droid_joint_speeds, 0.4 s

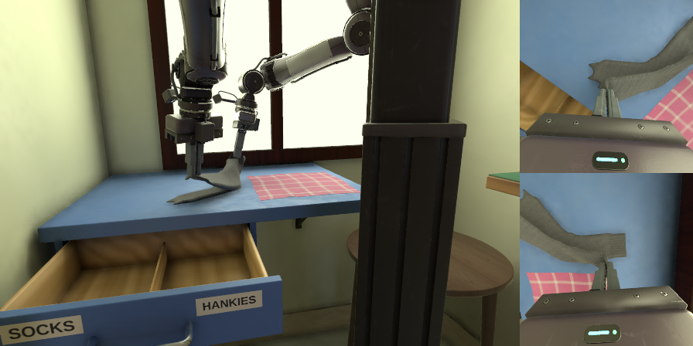R joints -19 11 14 96 -58 -58 7, 344 -259 816, 15 19 -97, 64 -77 -5, 3. L joints -9 13 -52 96 14 -67 22, 303 -13 817, 21 -10 -97, -30 -95 3, 3. Torso joints 895. Base. Camera -121 486 941, 45 -87 -21, -89 -46 -3

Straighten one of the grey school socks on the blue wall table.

[0.26, 0.08, -0.28, -0.48, 0.45, 0.16, -0.26, 1.00, 0.11, -0.20, 0.23, -0.47, -0.22, 0.25, -0.03, 0.95, 0.000, 0.000, 0.000, 0.000]
